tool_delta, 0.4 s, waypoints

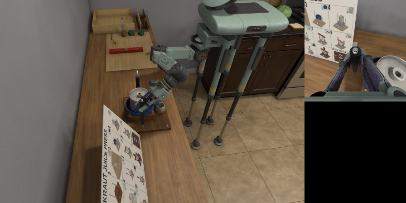R -44 719 674, -72 62 -31, -40 -1 92, 20. Base. Camera 907, 1 71 70, 100 -1 0

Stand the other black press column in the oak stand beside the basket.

R470500524500500500490 B500500500
